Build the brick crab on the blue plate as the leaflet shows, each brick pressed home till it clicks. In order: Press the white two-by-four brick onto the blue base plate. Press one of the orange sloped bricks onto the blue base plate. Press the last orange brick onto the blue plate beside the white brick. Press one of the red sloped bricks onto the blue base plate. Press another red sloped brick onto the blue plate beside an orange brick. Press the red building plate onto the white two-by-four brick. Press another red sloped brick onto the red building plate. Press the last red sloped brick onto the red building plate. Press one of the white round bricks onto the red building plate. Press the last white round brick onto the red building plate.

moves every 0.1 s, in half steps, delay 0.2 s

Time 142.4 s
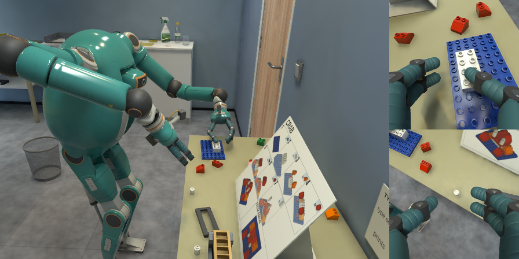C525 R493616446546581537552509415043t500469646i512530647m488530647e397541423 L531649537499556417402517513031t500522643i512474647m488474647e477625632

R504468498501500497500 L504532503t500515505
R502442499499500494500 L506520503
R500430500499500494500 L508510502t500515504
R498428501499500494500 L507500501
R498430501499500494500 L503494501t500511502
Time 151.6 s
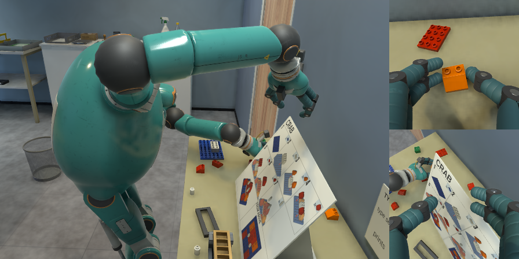C525 R564570430539575554582500442043t500469646i512530647m488530647e472532372 L580655507577559524514521403028t500524645i512478647m488478647e481629543

Lt500491497i500506498m500508497
Lt500487495i500509497m500513496
Lt500487495m500513496
L500494500t500487495i500507498m500515495
L500484500t500488496m500516495
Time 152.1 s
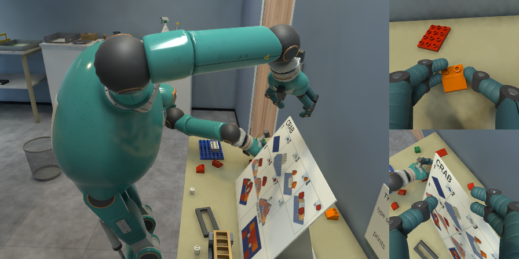C525 R564570430539575554582500442043t500469646i512530647m488530647e472532372 L580655507577559524514521403020t500520644i512487644m488478647e481628543

L498466501500504500500m500517495e507498512
L493452504500508500500e507500521
L487442509500514500500e501506531
L482440514500522500500t500490497m500516495e498510542
L477442521500530500500t500491497i500499500m500515495e495512555
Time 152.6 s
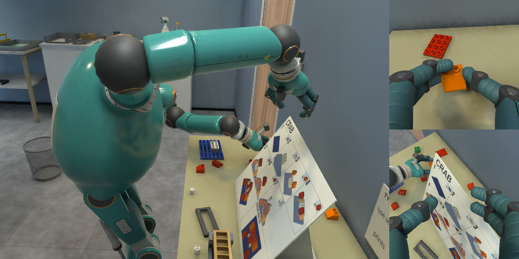C525 R564570430539575554582500442043t500469646i512530647m488530647e472532372 L579645508579559519508521403018t500519644i512491643m488477647e482629547

L475446525501534502500e493512563
L472450524501536502500t500492497i500498501e496508565
L471450522500536500500e499502566
L472450524500536500500
L472452524501538502500
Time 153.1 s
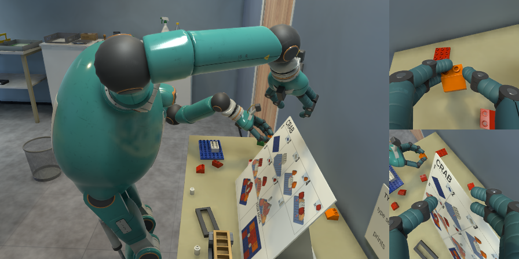C525 R564570430538575554582500442043t500469646i512530647m488530647e472532372 L572630513581559493477521405019t500519645i512489644m488477647e480631563

L468462526501538502500
L466470530500538500500
L462482534500538500500
L456492537500538500500
L452498537501536502500
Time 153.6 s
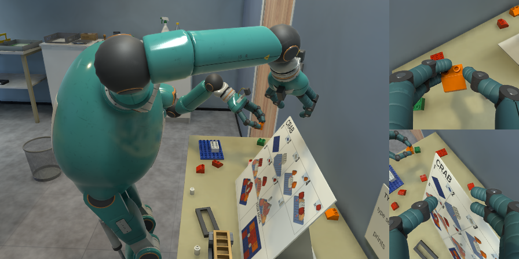C525 R564570430539575554582500442043t500469646i512530647m488530647e472532372 L562620520573559466445521419019t500519645i512489644m488477647e478630581

L450502538501536502500
L453502539498538501500
L453504539499538503500
L453504539501538502500
L452504537500538500500
